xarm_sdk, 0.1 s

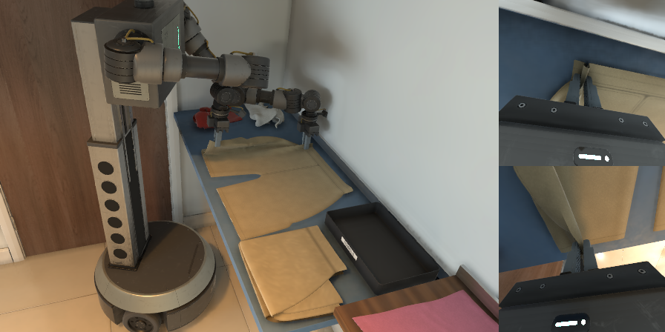R 278 51 85, -7 -4 -100, 42 -91 1, 8. L 633 219 15, 1 0 -100, 43 -90 1, 9. Base. Camera 520 -1335 924, -7 83 -56, 99 11 5
right.set_servo_cartesian([278.2, 51.3, 85.4, 179.6, 4.8, 24.8])
right.set_gripper_position(64)
left.set_servo_cartesian([632.8, 218.8, 15.5, 179.7, -0.2, 25.3])
left.set_gripper_position(73)
base.move(0.0, 0.0, 0.0)

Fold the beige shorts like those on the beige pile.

right.set_servo_cartesian([278.8, 51.5, 85.2, 179.7, 4.8, 24.8])
right.set_gripper_position(44)
left.set_servo_cartesian([633.7, 216.7, 11.3, 179.7, -0.2, 25.3])
left.set_gripper_position(49)
